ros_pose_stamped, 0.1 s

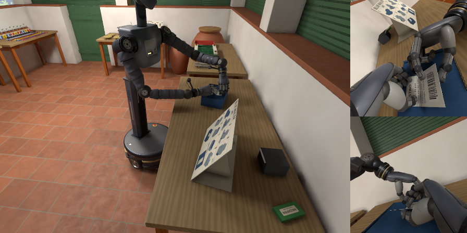R 560 177 123, 7 95 -30, 89 8 45, 20, tips 15 28 124, 23 63 125, 7 63 125, -10 40 66, -22 39 60. L 623 207 95, 0 0 -100, -59 81 0, 33, tips 15 -23 124, 21 -72 125, 4 -70 125, -12 -70 122, -27 -73 109. Base. Camera 1080 -1087 780, -46 68 -57, 82 57 0
right_pose: {position: {x: 0.5600, y: 0.1768, z: 0.1234}, orientation: {x: -0.439, y: -0.677, z: -0.516, w: 0.287}}
right_gripper: {position: 0.0195}
right_thumb: {thumb_x: 0.0152, thumb_y: 0.0285, thumb_z: 0.1243}
right_index: {index_x: 0.0233, index_y: 0.0633, index_z: 0.1250}
right_middle: {middle_x: 0.0068, middle_y: 0.0627, middle_z: 0.1248}
right_ring: {ring_x: -0.0099, ring_y: 0.0403, ring_z: 0.0659}
right_little: {little_x: -0.0215, little_y: 0.0390, little_z: 0.0595}
left_pose: {position: {x: 0.6231, y: 0.2074, z: 0.0945}, orientation: {x: -0.311, y: 0.951, z: -0.002, w: 0.001}}
left_gripper: {position: 0.0326}
left_thumb: {thumb_x: 0.0148, thumb_y: -0.0230, thumb_z: 0.1244}
left_index: {index_x: 0.0214, index_y: -0.0716, index_z: 0.1251}
left_middle: {middle_x: 0.0039, middle_y: -0.0696, middle_z: 0.1248}
left_ring: {ring_x: -0.0123, ring_y: -0.0703, ring_z: 0.1218}
left_little: {little_x: -0.0273, little_y: -0.0729, little_z: 0.1093}
base: {forward: 0.0000, left: 0.0000, turn_left: 0.000}

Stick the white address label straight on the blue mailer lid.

right_pose: {position: {x: 0.5527, y: 0.1761, z: 0.1261}, orientation: {x: -0.439, y: -0.677, z: -0.516, w: 0.289}}
right_gripper: {position: 0.0207}
right_thumb: {thumb_x: 0.0180, thumb_y: 0.0281, thumb_z: 0.1249}
right_middle: {middle_x: 0.0068, middle_y: 0.0628, middle_z: 0.1248}
right_ring: {ring_x: -0.0099, ring_y: 0.0401, ring_z: 0.0659}
right_little: {little_x: -0.0213, little_y: 0.0390, little_z: 0.0596}
left_pose: {position: {x: 0.6225, y: 0.2083, z: 0.0834}, orientation: {x: -0.311, y: 0.951, z: 0.000, w: -0.003}}
left_gripper: {position: 0.0315}
left_thumb: {thumb_x: 0.0151, thumb_y: -0.0269, thumb_z: 0.1237}
left_index: {index_x: 0.0214, index_y: -0.0742, index_z: 0.1255}
left_middle: {middle_x: 0.0042, middle_y: -0.0721, middle_z: 0.1269}
left_ring: {ring_x: -0.0123, ring_y: -0.0702, ring_z: 0.1219}
left_little: {little_x: -0.0274, little_y: -0.0734, little_z: 0.1093}
